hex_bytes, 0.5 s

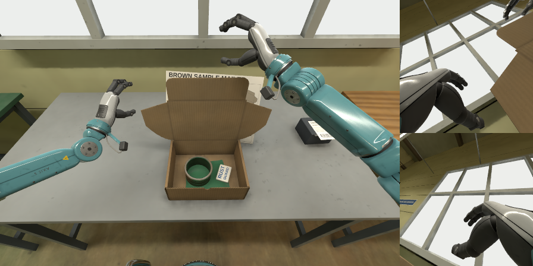R 67 186 483, -79 29 54, -6 -91 41, 60, tips 15 9 124, 21 84 125, 4 84 125. L -243 370 494, 31 39 87, 1 91 -41, 82, tips 15 1 124, 21 -95 125, 4 -96 125. Base. Head 0 48. Camera 1467, 0 74 67, 100 0 0

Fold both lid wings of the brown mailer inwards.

7DF74B8318008008006098008008008008008008008008007F07FB80680D80280C251800800800800800800800800800800800800800800
